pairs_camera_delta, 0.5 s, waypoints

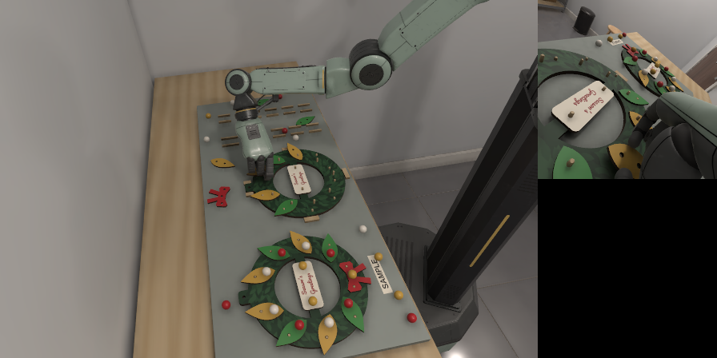R -17 -21 1048, 4 71 70, 28 67 -69, 18, tips 22 30 129, 23 81 131, 8 53 78, -14 51 69. Base. Camera 1636, -3 -69 -72

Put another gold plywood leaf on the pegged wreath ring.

position x=+0 y=+6 z=+6 grip=-15 thumb thumb_x=+0 thumb_y=+3 thumb_z=-1 index index_x=+0 index_y=-5 index_z=-1 middle middle_x=+0 middle_y=+0 middle_z=+0 ring ring_x=+0 ring_y=-1 ring_z=+1 | base forward=+0 left=+0 turn_left=+0.0
